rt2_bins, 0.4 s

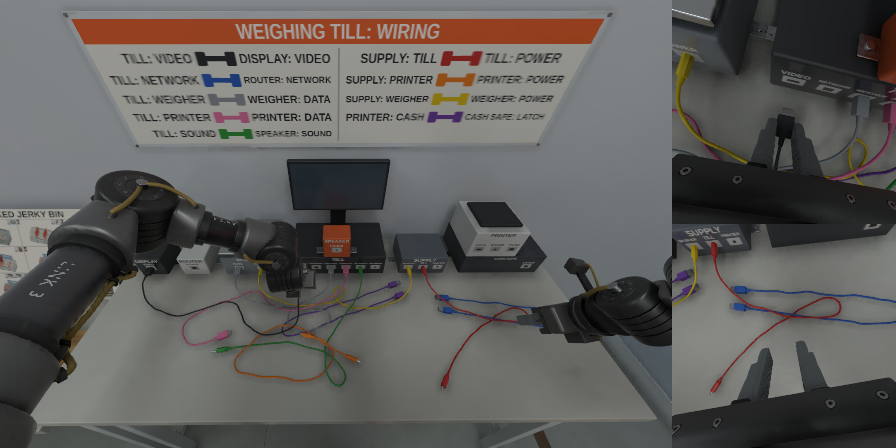R 414 -427 148, 41 7 -91, 17 -99 0, 30. L 579 107 44, 50 0 -87, 0 -100 0, 19. Base. Head 0 42. Camera 134 0 681, 74 0 -67, 0 -100 0

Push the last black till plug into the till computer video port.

0 128 128 128 128 128 128 186 137 128 129 128 128 128 255 128 128 128 128 128
